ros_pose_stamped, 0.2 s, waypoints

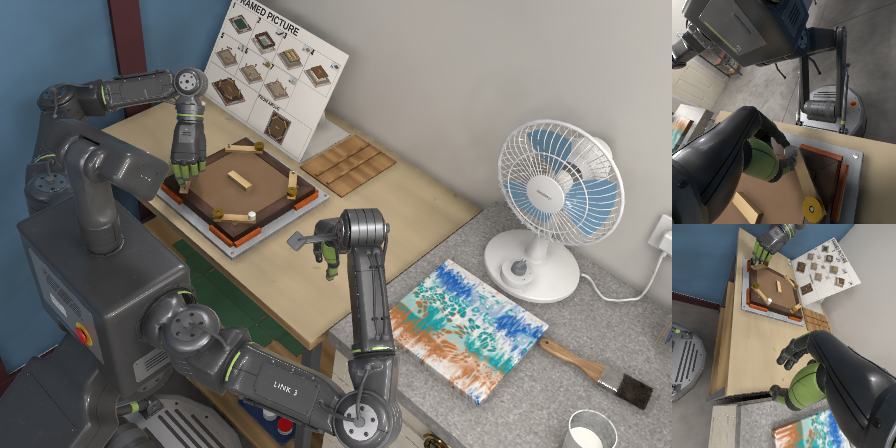R 331 -238 197, 0 0 -100, 49 87 0, 31, tips 15 24 124, 23 70 125, 6 70 125, -10 41 66, -21 39 59. L 354 243 76, 0 0 -100, 70 71 0, 5, tips 15 -31 124, 16 -59 125, 7 -45 65, -10 -42 58, -21 -41 53. Base. Camera -357 -825 1191, 55 46 -70, 70 -71 8
right_pose: {position: {x: 0.3314, y: -0.2378, z: 0.1967}, orientation: {x: 0.255, y: 0.967, z: -0.002, w: 0.002}}
right_gripper: {position: 0.0308}
right_thumb: {thumb_x: 0.0150, thumb_y: 0.0239, thumb_z: 0.1243}
right_index: {index_x: 0.0233, index_y: 0.0697, index_z: 0.1251}
right_middle: {middle_x: 0.0061, middle_y: 0.0696, middle_z: 0.1255}
right_ring: {ring_x: -0.0098, ring_y: 0.0406, ring_z: 0.0657}
right_little: {little_x: -0.0211, little_y: 0.0395, little_z: 0.0593}
left_pose: {position: {x: 0.3544, y: 0.2431, z: 0.0759}, orientation: {x: -0.379, y: -0.925, z: 0.000, w: 0.001}}
left_gripper: {position: 0.0055}
left_thumb: {thumb_x: 0.0151, thumb_y: -0.0312, thumb_z: 0.1244}
left_index: {index_x: 0.0159, index_y: -0.0586, index_z: 0.1254}
left_middle: {middle_x: 0.0066, middle_y: -0.0448, middle_z: 0.0649}
left_ring: {ring_x: -0.0098, ring_y: -0.0423, ring_z: 0.0582}
left_little: {little_x: -0.0213, little_y: -0.0413, little_z: 0.0527}
base: {forward: 0.0000, left: 0.0000, turn_left: 0.000}

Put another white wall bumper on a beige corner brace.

right_pose: {position: {x: 0.3315, y: -0.2379, z: 0.1967}, orientation: {x: 0.255, y: 0.967, z: -0.002, w: 0.001}}
right_thumb: {thumb_x: 0.0152, thumb_y: 0.0240, thumb_z: 0.1243}
right_index: {index_x: 0.0241, index_y: 0.0699, index_z: 0.1248}
right_middle: {middle_x: 0.0056, middle_y: 0.0698, middle_z: 0.1256}
right_ring: {ring_x: -0.0099, ring_y: 0.0406, ring_z: 0.0656}
right_little: {little_x: -0.0217, little_y: 0.0395, little_z: 0.0588}
left_pose: {position: {x: 0.3547, y: 0.2399, z: 0.0731}, orientation: {x: -0.380, y: -0.925, z: 0.000, w: 0.001}}
left_gripper: {position: 0.0000}
left_thumb: {thumb_x: 0.0153, thumb_y: -0.0372, thumb_z: 0.1230}
left_index: {index_x: 0.0168, index_y: -0.0526, index_z: 0.1235}
left_middle: {middle_x: 0.0066, middle_y: -0.0448, middle_z: 0.0651}
left_ring: {ring_x: -0.0099, ring_y: -0.0422, ring_z: 0.0581}
left_little: {little_x: -0.0209, little_y: -0.0414, little_z: 0.0528}
base: {forward: -0.0001, left: 0.0001, turn_left: 0.000}
